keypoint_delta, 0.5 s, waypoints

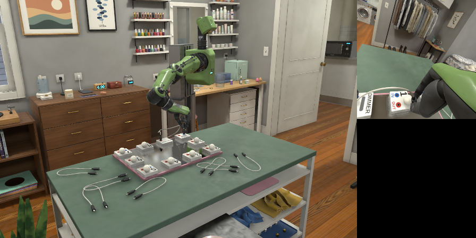R 22 447 1353, 17 97 19, 98 -18 2, 1, tips 12 35 124, 16 57 126, 7 44 66, -10 42 59. Base. Camera 1415, -1 29 96, 100 2 0

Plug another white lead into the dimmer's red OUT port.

R487510504499473572490479565t502507498i501493498m500500500r500500500 B500500500
